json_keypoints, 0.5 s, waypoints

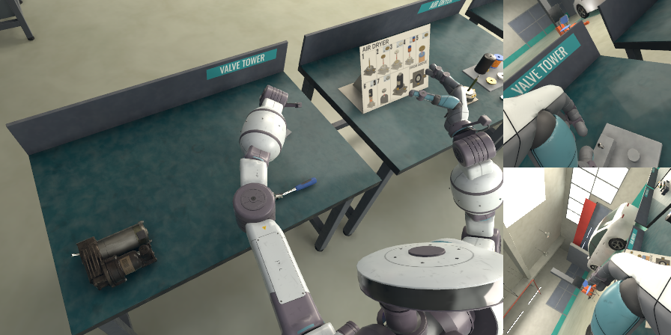R 562 -552 447, 96 27 10, 27 -96 4, 119, tips 21 -14 152, 30 130 154, 6 130 155. L 971 -295 64, 0 0 -100, -90 44 0, 8, tips 24 -38 133, 26 -79 136, 9 -54 93. Base. Camera 209 401 1134, 45 -37 -81, -58 -81 5
{"right": {"points": [446.6, -584.0, 434.1, 543.1, -484.9, 443.9, 580.0, -618.8, 449.2], "thumb": [21.3, -13.6, 151.9], "index": [29.9, 129.6, 153.6], "middle": [5.7, 130.3, 154.5]}, "left": {"points": [971.3, -296.0, 184.3, 958.8, -289.2, 64.3, 984.1, -301.8, 64.3], "thumb": [24.1, -37.8, 133.2], "index": [26.0, -78.6, 135.7], "middle": [8.6, -54.4, 92.8]}, "base": [0.0, 0.0, 0.000]}

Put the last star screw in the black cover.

{"right": {"points": [446.5, -584.0, 434.2, 542.9, -484.9, 444.1, 579.9, -618.8, 449.3]}, "left": {"points": [968.1, -309.6, 155.5, 956.8, -302.4, 35.4, 982.0, -315.2, 35.6], "thumb": [24.2, -37.0, 133.2], "index": [25.8, -78.5, 135.6], "middle": [8.6, -54.5, 93.0]}, "base": [0.1, 0.1, 0.000]}
